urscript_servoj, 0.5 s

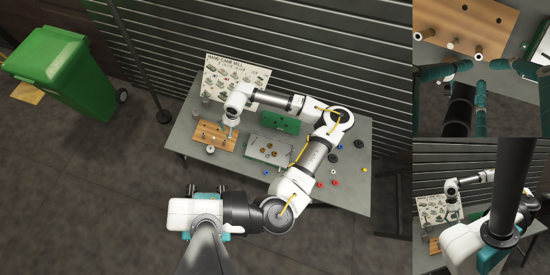R joints 97 43 -103 110 -89 81 5, 433 -107 211, 0 0 -100, -47 -88 1, 28, tips 0 -20 200, 18 10 199, -17 10 199. Torso joints 467. Base. Camera 36 -1 1146, 36 1 -93, 3 -100 0
servoj([1.6867, 0.7476, -1.7994, 1.9285, -1.5499, 1.4052, 0.0889])
rq_move(214)
set_thumb([0.000, -0.020, 0.200])
set_index([0.018, 0.010, 0.199])
set_middle([-0.017, 0.010, 0.199])
set_torso([0.467])
set_base([0.000, 0.000, 0.0000])

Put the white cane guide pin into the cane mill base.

servoj([1.6853, 0.7671, -1.8000, 1.9338, -1.5511, 1.4000, 0.0755])
rq_move(213)
set_thumb([0.000, -0.021, 0.200])
set_middle([-0.018, 0.010, 0.199])
set_base([0.010, 0.048, 0.0419])
